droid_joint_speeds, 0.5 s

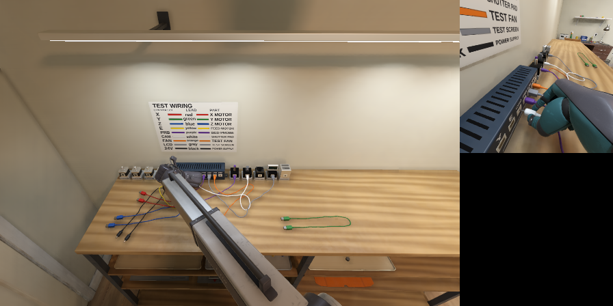R joints -19 78 258 -48 -83 148, 812 88 896, 52 -17 -84, -33 -94 -1, 0, tips 17 39 122, 17 62 122, 7 32 70, -8 29 64, -17 31 56. Torso joints 714. Base. Camera 36 147 1704, 74 -23 -64, -30 -95 0

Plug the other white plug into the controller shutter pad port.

[0.00, 0.00, 0.008, 0.00, 0.00, 0.00, 1.00, 0.000, 0.016, -0.013, 0.004, -0.020, -0.012, 0.000, 0.000, 0.000, 0.000, 0.000, 0.000, 0.000, 0.000, 0.000, 0.000, 0.000, 0.000, 0.000]
